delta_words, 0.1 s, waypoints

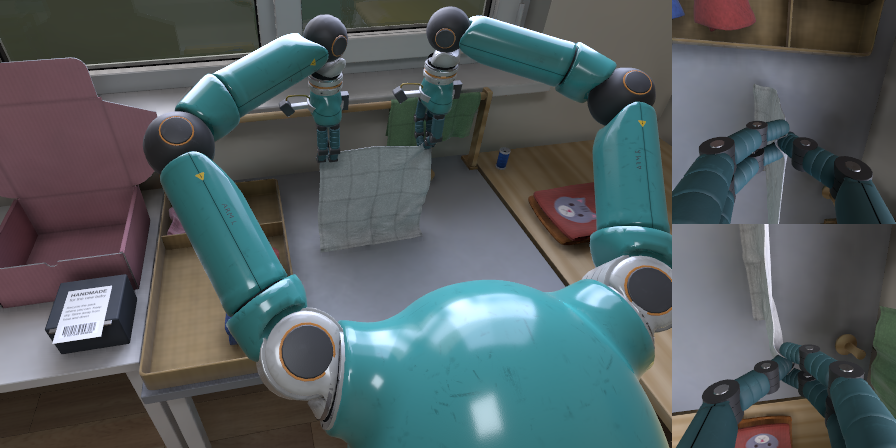R 186 498 831, -1 99 11, -19 -11 98, 0, tips 0 -1 145, 12 4 148, -12 2 147. L -23 497 786, -2 99 10, -20 -10 98, 0, tips 0 3 143, 12 -4 145, -12 -6 146. Base. Camera 721, 0 65 76, 100 0 0

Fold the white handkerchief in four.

R left 4 down 14 away 18 tipaway 1 open 1t500512494i500487494m500488494 L left 4 down 13 away 18 tipright 1 open 1t500493496i500506497m500507497 B500500500
